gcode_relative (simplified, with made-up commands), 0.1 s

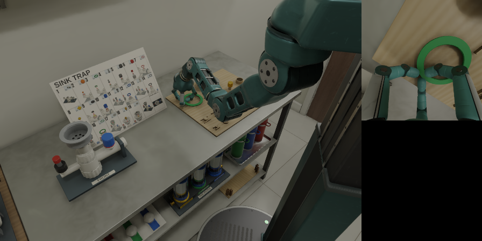R 435 -400 10, 0 0 -100, -92 39 0, 14, tips 0 -15 135, 13 8 136, -13 8 136. Base. Camera 171 529 783, 21 -70 -68, -96 -27 -2

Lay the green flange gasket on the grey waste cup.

G91 G1 X4.4 Y9.2 Z5.1 A-0.1 B-0.1 C1.3 S0.0
